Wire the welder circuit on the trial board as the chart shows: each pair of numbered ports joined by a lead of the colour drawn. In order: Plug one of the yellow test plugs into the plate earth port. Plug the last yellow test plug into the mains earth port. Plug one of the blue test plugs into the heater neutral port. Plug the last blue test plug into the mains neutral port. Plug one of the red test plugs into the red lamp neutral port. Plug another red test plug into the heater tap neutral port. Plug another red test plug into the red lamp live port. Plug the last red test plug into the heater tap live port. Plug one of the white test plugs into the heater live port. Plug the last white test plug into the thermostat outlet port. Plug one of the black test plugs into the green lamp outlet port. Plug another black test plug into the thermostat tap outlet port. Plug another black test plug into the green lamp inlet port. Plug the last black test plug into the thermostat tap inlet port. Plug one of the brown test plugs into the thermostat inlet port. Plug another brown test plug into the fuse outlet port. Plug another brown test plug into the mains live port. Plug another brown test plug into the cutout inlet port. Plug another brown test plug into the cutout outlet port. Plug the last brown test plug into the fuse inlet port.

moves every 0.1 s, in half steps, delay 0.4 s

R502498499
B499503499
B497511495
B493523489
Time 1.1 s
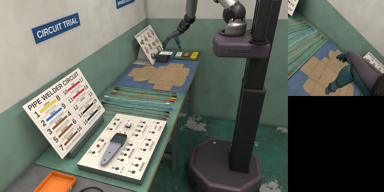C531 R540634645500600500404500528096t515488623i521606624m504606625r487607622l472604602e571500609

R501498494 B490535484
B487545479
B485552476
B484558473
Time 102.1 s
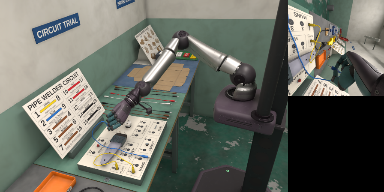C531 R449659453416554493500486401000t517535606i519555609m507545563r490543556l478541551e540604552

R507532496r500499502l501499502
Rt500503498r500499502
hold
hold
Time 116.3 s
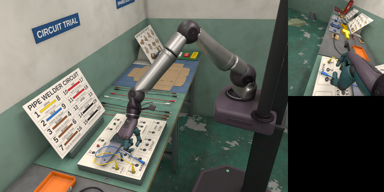C531 R478677440519597485438500422010t517529606i518565608m506543575r490540566l479539560e541567498

hold
hold
hold
hold
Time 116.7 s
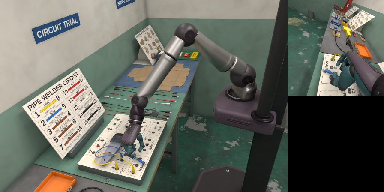C531 R480682440519597485437500422010t517529606i518565608m506543575r490540566l479539560e540569498

R507508498497500497500
R512518493494500492500
R517534490490500489500
R517542488489500487500
R515544491490500489500
R510538494
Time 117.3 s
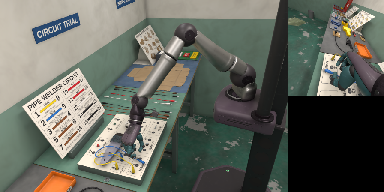C531 R480683440520597484437500422010t517529606i518565608m506543575r490540566l479539560e539570498

R506530500
R504522499
hold
hold
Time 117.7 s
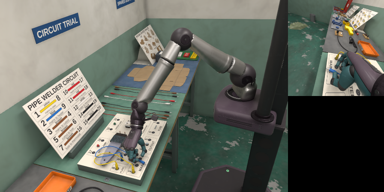C531 R482690438526594479437500422010t517529606i518565608m506543575r490540566l479539560e534576501

hold
Rt500505500i501495500
hold
Ri501495500
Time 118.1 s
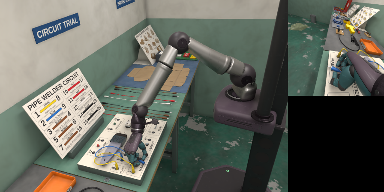C531 R483693437527594478437500422010t518529606i518565608m506543575r490540566l479539560e533579501

Ri500495500
Ri500495500
Rt499502500i500495500
Rt500499499i500499499
Rt500502498i501497498m500500498r500500498l500500499
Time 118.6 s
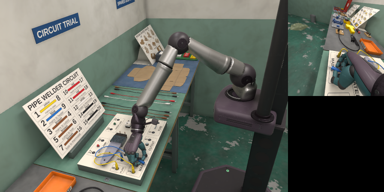C531 R483693437527594478437500422002t518534606i519559608m506543575r490540566l479539560e533579501

Rt501506497i501494496m500500497r500500497l500500497
Rt501504498i501496498m500500497
Rt500503499i500497499m500500497r500500497l501500497
R502492500m500500497r500500497
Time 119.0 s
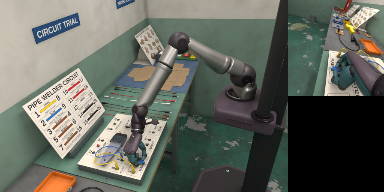C531 R483693437526594478437500422001t518534606i519556608m506543575r490540566l479539560e533579501

R502486500m500500497l500501498
R502480500m500500497r500501497l500501498
R502474500e511482488
R502470500m500500497l500501498
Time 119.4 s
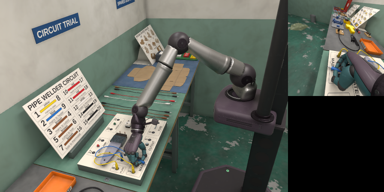C531 R483694437527594478437500422000t518535606i519555607m506543571r490540562l479539556e533579501

R504468501
R504476501m500501499r500501499
hold
hold
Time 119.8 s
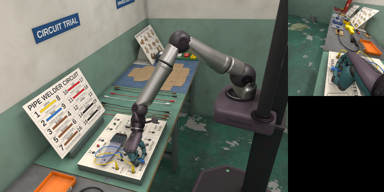C531 R483690438526594478437500422000t518535606i519555608m507543567r490540559l479540554e535576500

hold
hold
hold
R502486500500502508500
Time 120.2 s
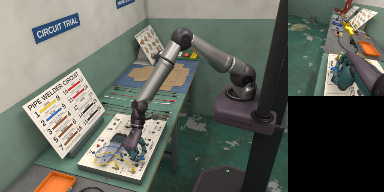C531 R483687437527594478437500422000t518535606i519555608m507544566r490541558l479541553e536574500

R502474500502504517500t501504499i501496499m500500499r500501499
R501454502503508528500
R504442501503510536500
R503436503504512542500
R508440502505510545500
R508446502507506545500
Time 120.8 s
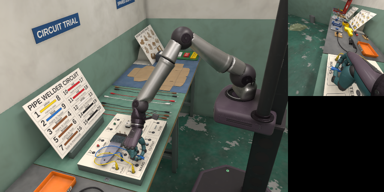C531 R482685437521595478436497423000t518535606i519555608m507544565r490542558l479541553e538571502

R503450503507502547500e488602672
R498454501504496549500t501505498i501495497e484620648
R492460500502490548500e486618616
R493472496502486548500m500500499r500501499l500501499e488604581
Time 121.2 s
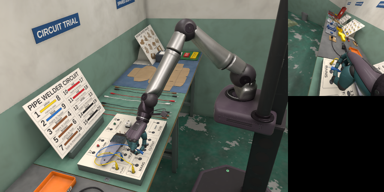C531 R482676437497598480434483427000t518535606i519555609m507544565r490542558l479541552e542570521

R493484494503482546500t501506497i501494496e491596562
R495494495503478544500i500495497m500501498e493588546
R493500496504476540500i500494497r499500499l500500499
R495504497504474540500i500495497e498584534
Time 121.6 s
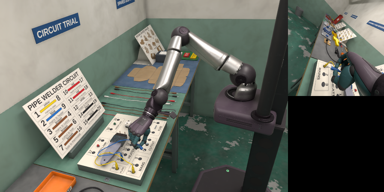C531 R480669438472594483443469424000t518535606i519555608m507544565r490542557l478541552e539588542

R493506496507474539500i501494497
R493506496506472541500t500507496i501493496
R493506496506472541500t500508496
R495508497506472541500t501509496i502492495
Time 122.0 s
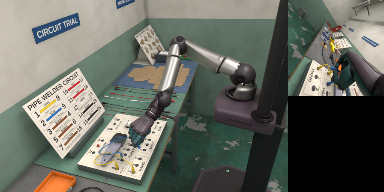C531 R478668437452585481461460417000t518535606i519555608m507545563r490543556l478542551e539601549

R493508496505474538500
R493510496505474538500
R490512498505472538500
R492520498505470536500
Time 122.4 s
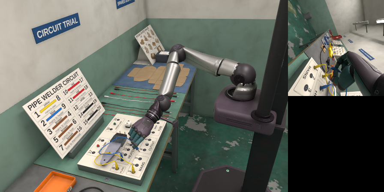C531 R476668436437573475485457411000t518535606i519555608m507545563r489543556l478542551e539614554

R492528500504470534500
R496536501502472523500
R497536503501478513500
R501526502t500507497i500493496
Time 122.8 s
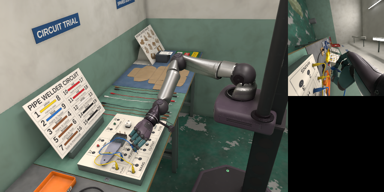C531 R474670435427559466508459409000t519535606i520555608m507545563r489543556l478542551e542629557

Rt500504498i499495497
Ri500496498m500500501
Rl501500501
Rm500499501r500500501
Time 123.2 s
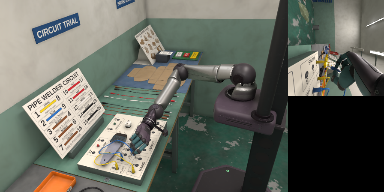C531 R473675434425550456527463411000t519535606i520555608m507545563r489543556l478542551e545643558

hold
R503500497508500502500
R504506493521500505500
R505510487533500510500
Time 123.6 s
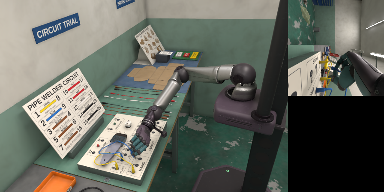C531 R473676434426550455528462412000t518535606i519555608m507545563r489543556l478542551e545643558

R503514486540500512500
R503516486542500515500
R503518486542500515500
R504518491534500513500
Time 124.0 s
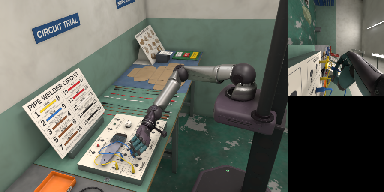C531 R473677434425552458529469409000t518535606i519555608m507544564r490543557l478542552e541634556

R503518495521500507500
R502514500
hold
hold
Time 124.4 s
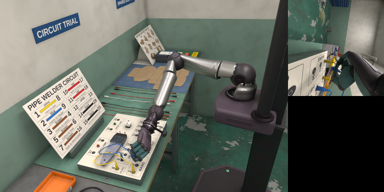C531 R473681432421554471530493405000t518535606i519555608m507544564r490543557l478542552e534612545

hold
hold
R504504501
R506508501e500510502
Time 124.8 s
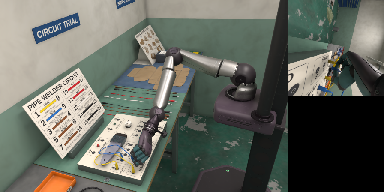C531 R473683432420554474530499405000t518535606i519555608m507544564r490543557l478542552e533609543

R508510502e500516506
R508510502e500516506
R508508502e500512502
R507508504e501508504
Re500506500
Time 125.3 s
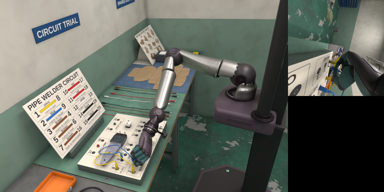C531 R473684432420554474531500405000t518535606i519555608m507544564r490543557l478542552e533611543

R505504503
hold
R506502501
R510502502t501504498m500500501
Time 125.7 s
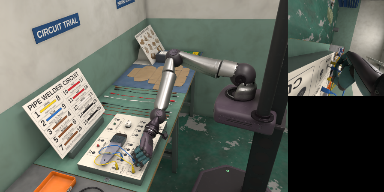C531 R474686432420554474531500405000t518535606i519555608m507544564r490543557l478542552e533612544

R512502503t501505498i501495497m500501500
R515502506t501506497i501494496r500500499
R515502506t501507497i501493496m500500499l500500499
R513502505t502508496i502492495m500500499
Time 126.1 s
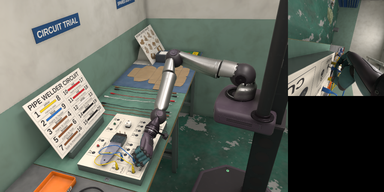C531 R474686432420554474530499405000t518535606i519555608m507544564r490543557l478542552e533613544

R510502502t502509496i502491495
R505504503
R501504502502500499500
R500504502504500491500i501491494
